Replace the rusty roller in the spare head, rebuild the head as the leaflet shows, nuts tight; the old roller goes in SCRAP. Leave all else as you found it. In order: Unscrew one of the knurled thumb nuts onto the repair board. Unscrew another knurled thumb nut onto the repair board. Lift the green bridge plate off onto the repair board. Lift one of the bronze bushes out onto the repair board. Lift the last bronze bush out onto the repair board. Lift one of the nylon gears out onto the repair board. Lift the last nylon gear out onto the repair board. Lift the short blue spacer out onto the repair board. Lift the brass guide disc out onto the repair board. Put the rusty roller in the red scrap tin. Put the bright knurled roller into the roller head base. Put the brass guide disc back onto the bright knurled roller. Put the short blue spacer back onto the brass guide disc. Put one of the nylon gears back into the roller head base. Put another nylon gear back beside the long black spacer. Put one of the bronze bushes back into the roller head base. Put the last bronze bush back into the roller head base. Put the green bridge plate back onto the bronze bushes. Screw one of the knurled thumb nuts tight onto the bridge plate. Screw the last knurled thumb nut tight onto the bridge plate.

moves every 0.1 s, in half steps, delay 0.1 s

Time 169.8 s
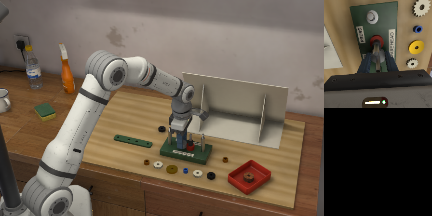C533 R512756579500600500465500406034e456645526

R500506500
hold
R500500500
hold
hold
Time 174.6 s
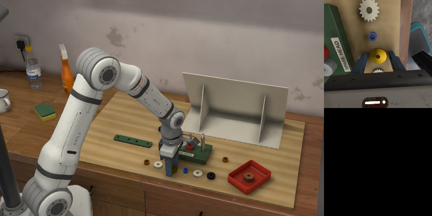C533 R502765554500600500464500407050e452638514

hold
hold
hold
R500484500500500500495
R500466500
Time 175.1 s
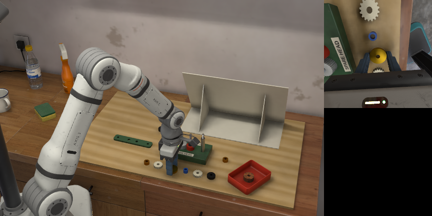C533 R502765554500600500464500407041e452638514

R500438500
R499414502
R503400511
R509402526
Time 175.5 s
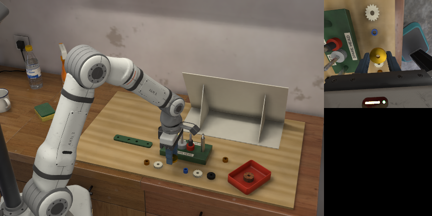C533 R502750554500600500464500407041e446633510

R520426550
R529452569
R534478581
R531496583
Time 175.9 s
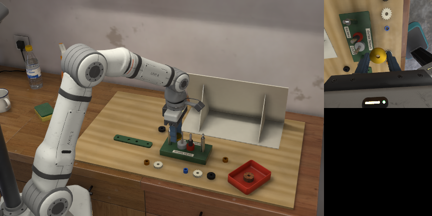C533 R507735566500600500464500407041e444633510

R526510566
R518518545
R508520521
R502516507
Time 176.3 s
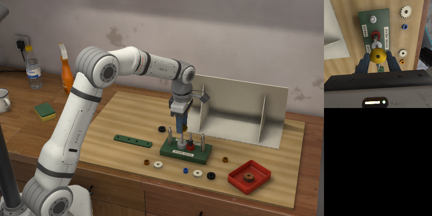C533 R512738579500600500464500407041e451639520

R500508500
hold
hold
hold
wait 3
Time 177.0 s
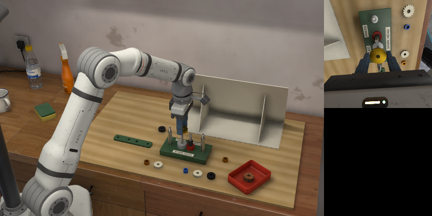C533 R512739579500600500464500407041e452640521

hold
R498502499
R498506499500498500500
R500510500
R500510500
R500510500
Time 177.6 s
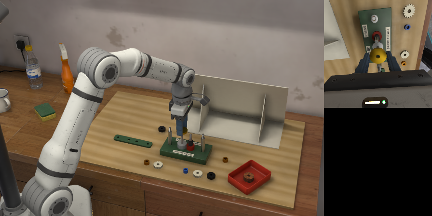C533 R512741579500600500465500406041e452641521

R500510500
R500510500
R500510500
R500508500
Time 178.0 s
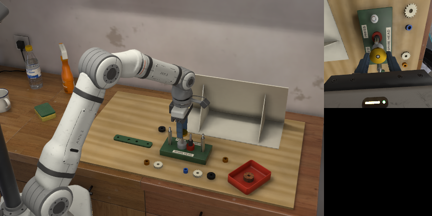C533 R512743579500600500465500406041e453641522

R500508500
R500510500
R500510500
R500510500
